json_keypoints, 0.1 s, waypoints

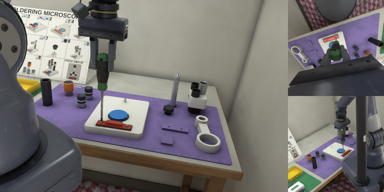R 373 54 983, 0 0 -100, -41 91 0, 31. Base. Camera -58 -331 1177, 78 46 -43, 54 -84 9
{"arm": {"points": [373.2, 53.6, 1103.1, 383.2, 30.2, 983.1, 362.5, 77.0, 983.2]}, "base": [0.0, 0.0, 0.000]}

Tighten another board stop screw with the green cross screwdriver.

{"arm": {"points": [374.0, 54.1, 1101.0, 382.1, 35.3, 980.9, 365.3, 73.3, 981.0]}, "base": [0.1, -0.2, 0.000]}
